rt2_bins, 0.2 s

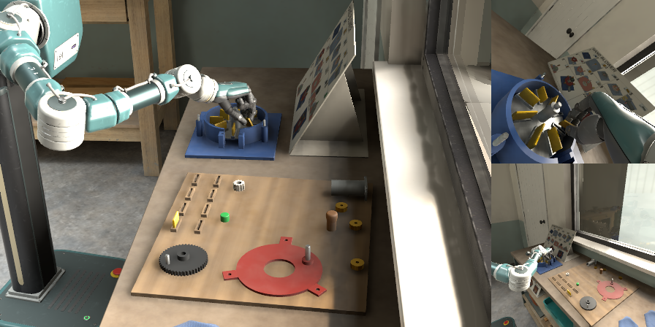R 581 16 65, 37 20 -91, 50 78 37, 0, tips 15 40 125, 24 54 126, 6 55 125, -10 43 56, -22 41 51. Base. Camera 1097 -1705 906, -25 84 -47, 96 27 -3

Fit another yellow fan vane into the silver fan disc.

0 129 129 125 128 130 130 254 128 128 128 128 128 128 128 128 128 128 128 128 128 128 128 128 128 128
